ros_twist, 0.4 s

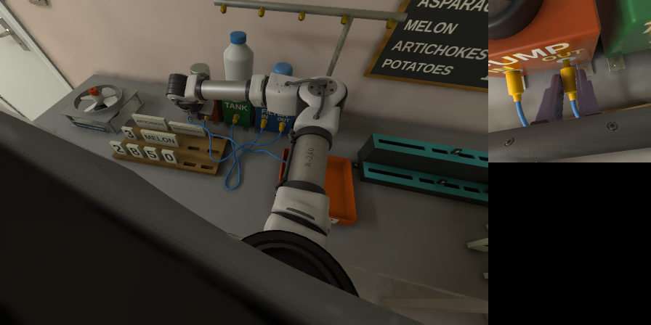R 692 419 60, 52 11 -85, 21 -98 0, 17. Base. Camera 235 32 558, 52 26 -81, 44 -90 0

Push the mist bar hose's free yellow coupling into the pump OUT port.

twist: {linear: {x: 0.041, y: 0.008, z: 0.000}, angular: {x: 0.00, y: -0.05, z: 0.02}}
gripper: {position: 0.000}
cmd_vel: {linear: {x: 0.000, y: 0.000}, angular: {z: 0.000}}
